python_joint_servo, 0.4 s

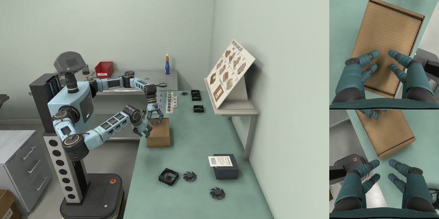R joints 94 62 -84 110 -77 71 -107, 487 -159 947, 20 43 -88, 91 -41 1, 19, tips 18 -17 131, 19 18 132, -19 17 131, -19 -17 131. L joints 87 30 -81 88 -89 73 -102, 542 25 902, 16 -37 -91, -94 -35 -2, 18, tips 19 17 131, 19 -17 131, -19 -24 132, -19 21 132. Torso joints 590. Base. Camera 644 -1215 1698, -3 87 -49, 100 2 -3
right.servo_j([1.644, 1.074, -1.459, 1.928, -1.340, 1.245, -1.871])
right.gripper.move(0.019)
right.move_thumb(0.018, -0.017, 0.131)
right.move_index(0.019, 0.018, 0.132)
right.move_middle(-0.019, 0.017, 0.131)
right.move_ring(-0.019, -0.017, 0.131)
left.servo_j([1.515, 0.523, -1.418, 1.540, -1.555, 1.281, -1.784])
left.gripper.move(0.018)
left.move_thumb(0.019, 0.017, 0.131)
left.move_index(0.019, -0.017, 0.131)
left.move_middle(-0.019, -0.024, 0.132)
left.move_ring(-0.019, 0.021, 0.132)
torso.move(0.590)
base.move(0.000, 0.000, 0.000)

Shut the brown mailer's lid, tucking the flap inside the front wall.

right.servo_j([1.667, 1.055, -1.444, 1.791, -1.278, 1.372, -2.055])
right.gripper.move(0.018)
right.move_index(0.019, 0.017, 0.131)
left.servo_j([1.518, 0.524, -1.436, 1.546, -1.540, 1.267, -1.776])
left.move_middle(-0.019, -0.012, 0.130)
left.move_ring(-0.019, 0.021, 0.131)
torso.move(0.587)
